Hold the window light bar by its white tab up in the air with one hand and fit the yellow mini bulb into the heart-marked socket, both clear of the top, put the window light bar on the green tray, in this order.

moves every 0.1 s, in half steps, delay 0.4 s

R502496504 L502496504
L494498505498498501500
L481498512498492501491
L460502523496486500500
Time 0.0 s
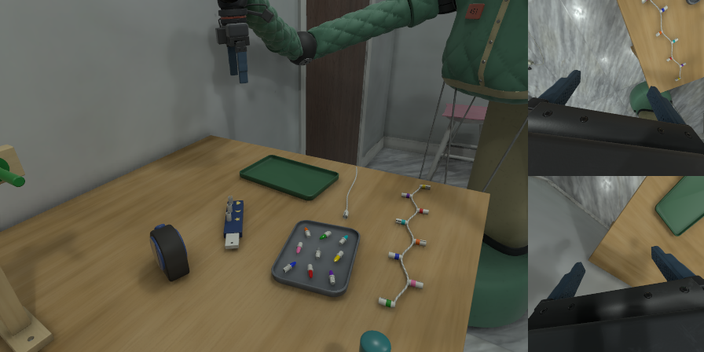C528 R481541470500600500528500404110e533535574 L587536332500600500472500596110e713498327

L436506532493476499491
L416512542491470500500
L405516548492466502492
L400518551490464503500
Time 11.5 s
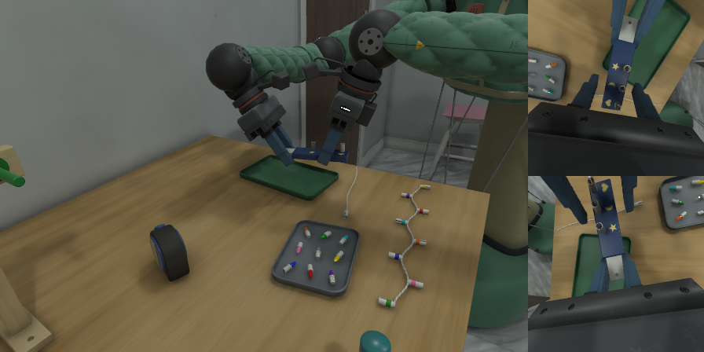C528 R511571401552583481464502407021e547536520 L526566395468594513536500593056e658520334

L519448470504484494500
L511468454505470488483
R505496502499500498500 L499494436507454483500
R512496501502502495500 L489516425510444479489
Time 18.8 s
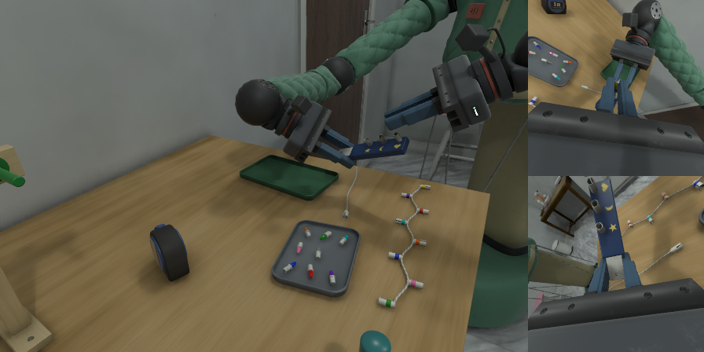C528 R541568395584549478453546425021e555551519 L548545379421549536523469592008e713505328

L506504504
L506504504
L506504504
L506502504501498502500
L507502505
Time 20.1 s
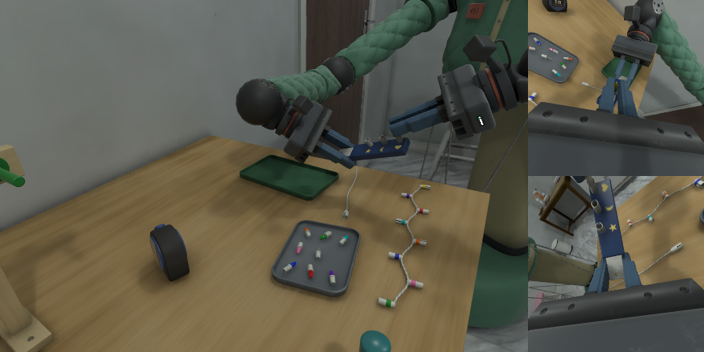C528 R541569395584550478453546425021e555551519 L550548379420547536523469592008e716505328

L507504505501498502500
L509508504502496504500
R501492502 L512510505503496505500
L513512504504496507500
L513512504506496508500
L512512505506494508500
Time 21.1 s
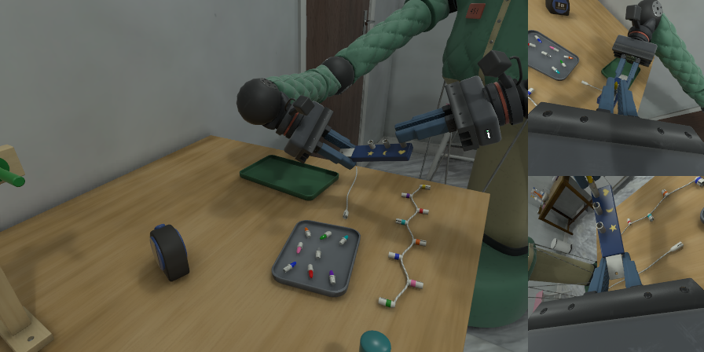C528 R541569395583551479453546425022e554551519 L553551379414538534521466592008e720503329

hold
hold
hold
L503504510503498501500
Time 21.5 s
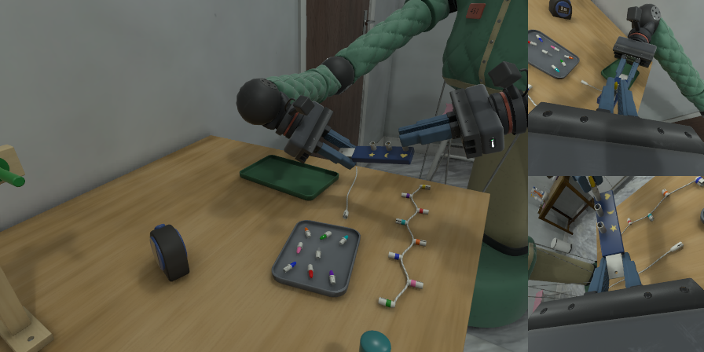C528 R541569395583551479453546424022e554551519 L554552379412534533520465591008e721502329

L505506511504498503500
L505506511502496504500
L506506512501496502500
L506508512501496502500
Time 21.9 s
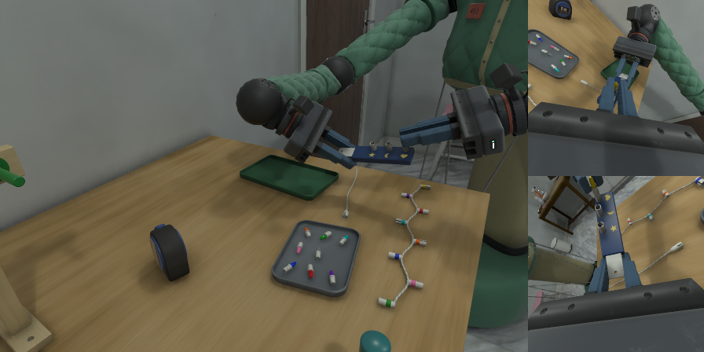C528 R541569395584551479453546424022e554551519 L554552379411533533520464591008e722502329

L508508512501496502500
L512508510502498504500
L513508509502498504500
L513508509
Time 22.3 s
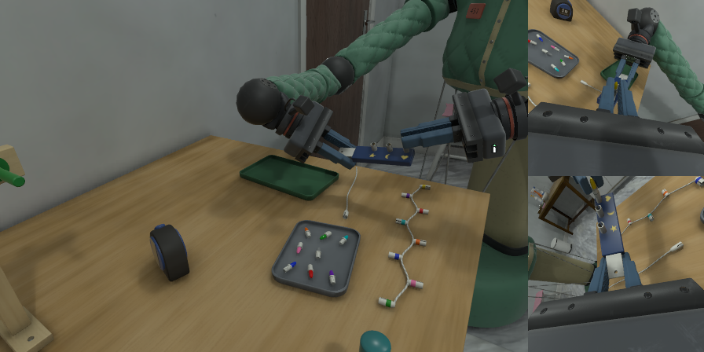C528 R541569395583551479453546425022e554551519 L555553379410530532520463591008e722503329

L513508509501496502500
L514506506
hold
hold
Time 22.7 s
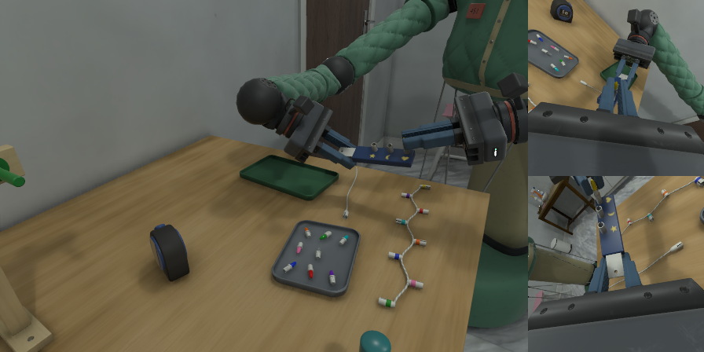C528 R541569395583551479453546425022e554551519 L555554379409528531520462590008e723505329

hold
L513500507502500499500
L510496506
L508492503500500500540
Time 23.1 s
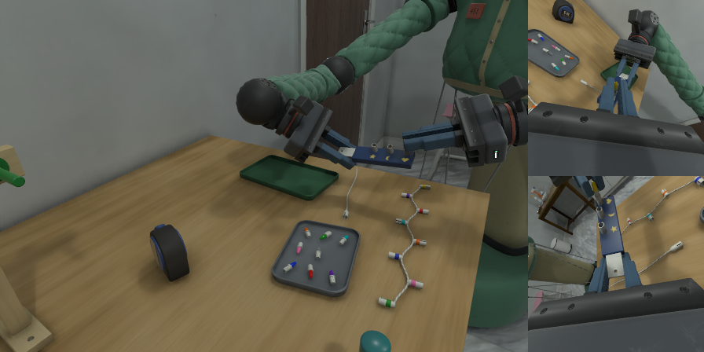C528 R541569395583551479453546425022e554551519 L556554379408527530519462591008e724507330

L508492503500500500540
L511496504500500500540
L511498504500500500540
L511498504498498501533
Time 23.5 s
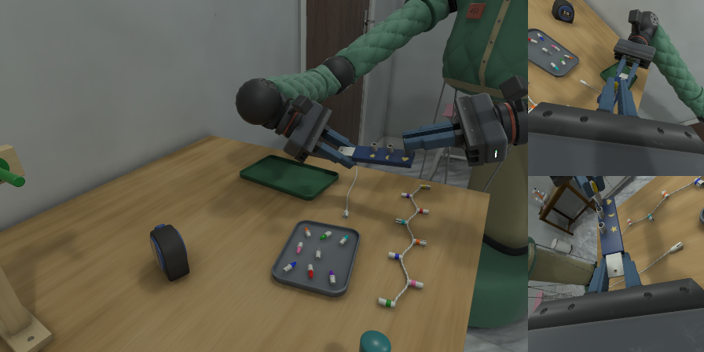C528 R541568395584550478453546425022e555551519 L556553379409527530519461590008e724507330

hold
L510500506500500500500
hold
hold
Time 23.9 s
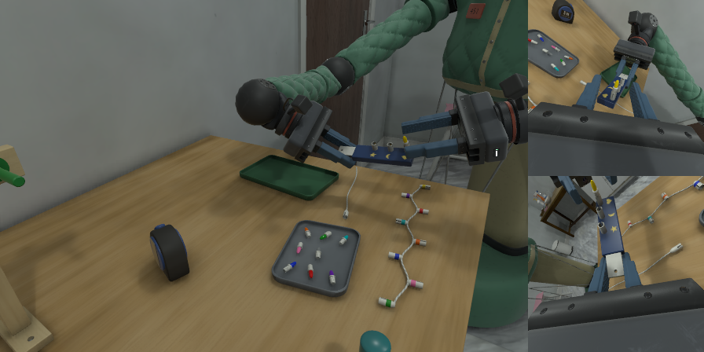C528 R541568395584549477453546425021e555551519 L555553378408527530518462590048e724506330

hold
L511498504496500502500
L510502506476506505500
L509508509454510510500
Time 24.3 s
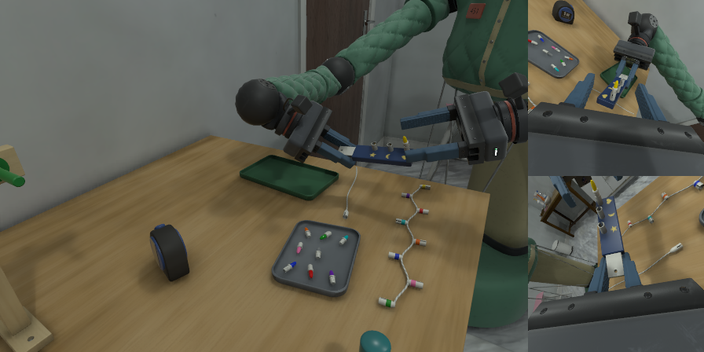C528 R541568395584549477453546425021e555551519 L555553379408527530518461590068e724507330

L509508509428516516500
L509512509412520520500
L504504504403522522500
L504506504401522521497
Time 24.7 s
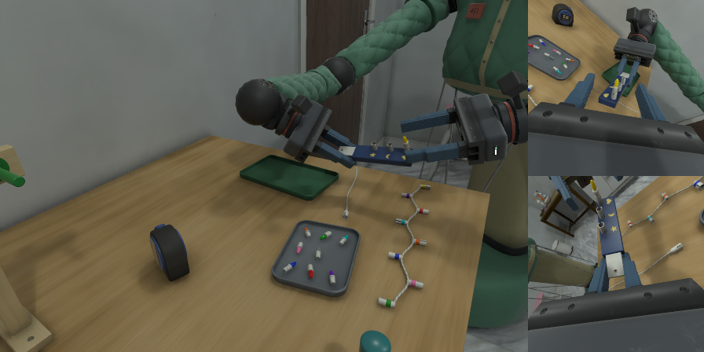C528 R541568395584549477453546425021e555551519 L555554379409528529523478595068e723506330

L504504503403522522500
L502502504410520521500
L502500504423516516491
L504500504441512512500
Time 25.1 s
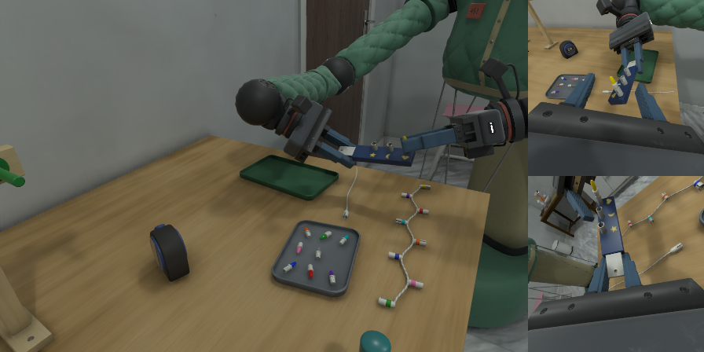C528 R541568395584549477453546425021e555551519 L556556380408532523536547580068e722506329

L504498503468506507500
hold
hold
L503498501500500500500
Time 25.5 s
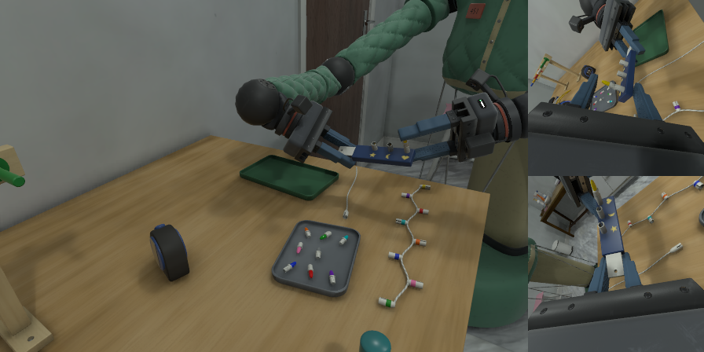C528 R541568395584549477453546425021e555551519 L556557380406531516535586536058e722507329

hold
L502496504500500500492
L504498503
L504502504
hold
L504498503
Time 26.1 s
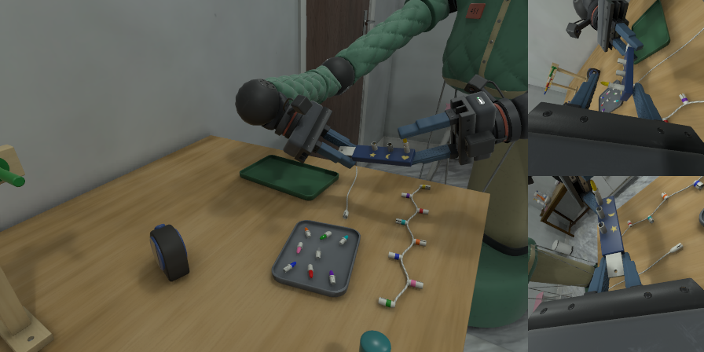C528 R541568395584549477453546425021e555551519 L556557380406531515534589532058e722507329

hold
L504498500
L504498500500500500487
L504496500
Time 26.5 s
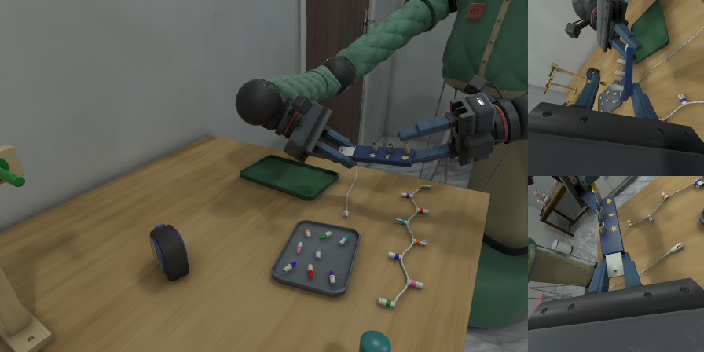C528 R541568395584550478453546425021e555551519 L556558380406531515534588532051e722507329

hold
hold
hold
hold
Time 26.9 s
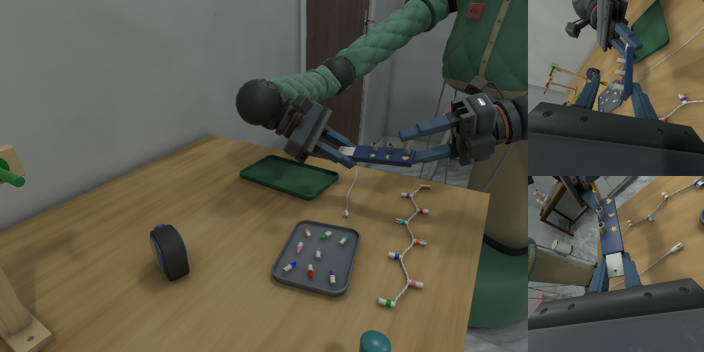C528 R541568395584550478453546425021e555551519 L556558380406531516534588532051e722507329

hold
L504496503500500500505
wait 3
L503496501
hold
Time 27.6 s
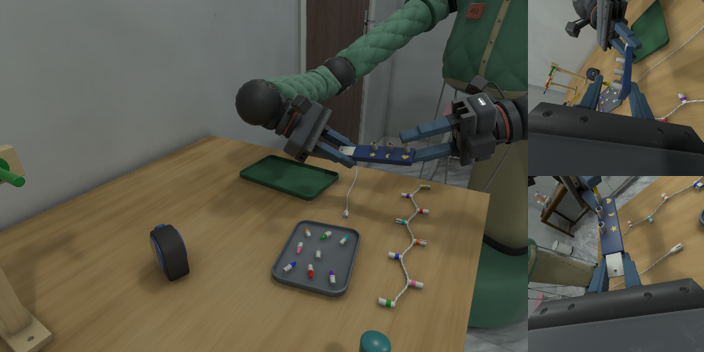C528 R541568395584549477453546425021e555552519 L556558380406531516535588532043e722507329

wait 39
L504498503
hold
hold
hold
hold
hold
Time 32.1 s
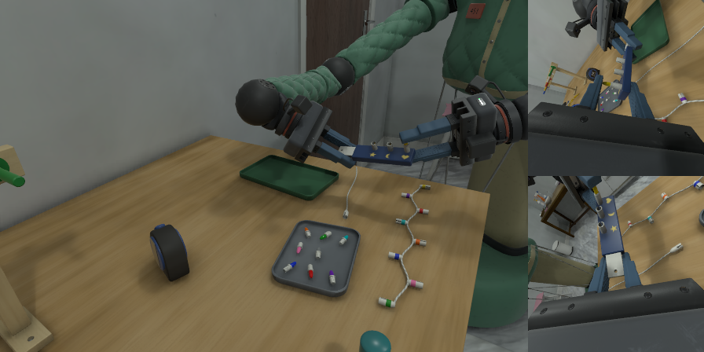C528 R541568395584549477453546425021e555552519 L556558380406531516534588532043e722507329

L505498502
hold
hold
hold
L504498503500500500518
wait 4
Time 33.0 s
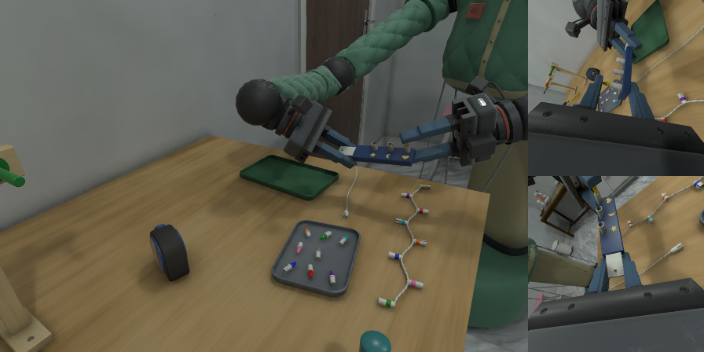C528 R541568395584549477453546425021e555551519 L556558380406531516534588532043e722507329

hold
R499496503 L507496501
R496498504 L515494499
R484498513497500504500 L528488493
R465498524495502512500 L542480486
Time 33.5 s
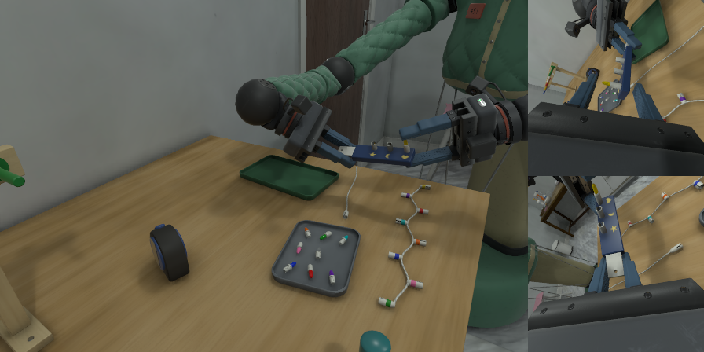C528 R541568395584549477453546425021e555551519 L556558380406531516534588532061e722507329

R440498541491502522500 L547472474498500501504
R422500558489502530500 L539462462
R407506569485504537500 L528460457500500500509
R402516572485504541500 L513460460
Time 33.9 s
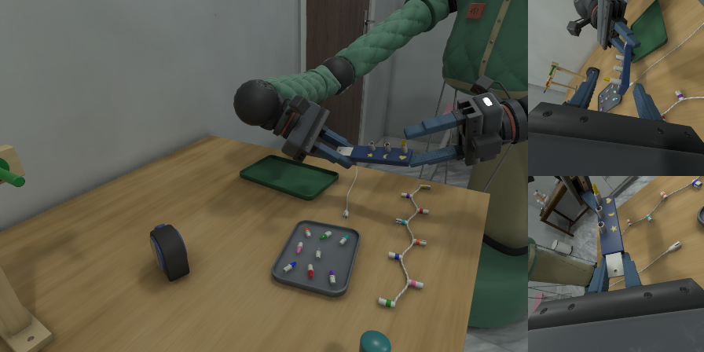C528 R538569396583551477452544424021e553551521 L560557378406531516534588532061e726498330

R405526568486504539500e471488566 L505470470
R414530561487502536500 L504482485
R431528550490502530500 L504490494
R456518533492502520500 L504494498
